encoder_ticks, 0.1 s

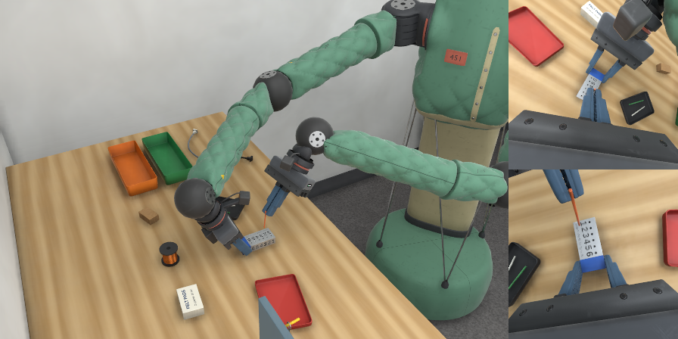R joints 79 30 -75 42 -81 108 -130, 974 -359 18, -41 29 -87, 58 82 0, 40. L joints 67 -3 -62 75 -144 78 50, 911 -315 95, 53 -31 -79, -31 -94 16, 2. Torso joints 618. Camera 1706 102 839, -71 -41 -57, -48 88 -3
2945,2385,1190,2528,1126,3282,570,40,2810,2011,1341,2902,408,2938,2620,2,618

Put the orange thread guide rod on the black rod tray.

2945,2384,1190,2526,1126,3283,570,0,2789,2000,1375,2897,415,2938,2688,0,618
